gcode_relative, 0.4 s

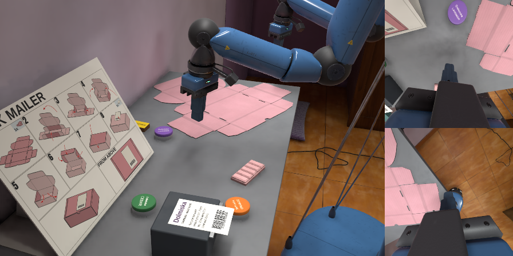R 502 -201 117, 8 -1 -100, -9 -100 1, 0. L 423 438 117, 7 -1 -100, -8 -100 0, 0. Base. Camera -116 1183 575, 53 -71 -47, -80 -60 1

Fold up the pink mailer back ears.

T1 G91 G1 X-18.0 Y71.4 Z-17.1 A-0.1 B-1.3 C-2.0 S0.0
T2 G91 G1 X37.6 Y-78.8 Z-17.0 A-0.1 B-1.6 C-1.8 S0.0
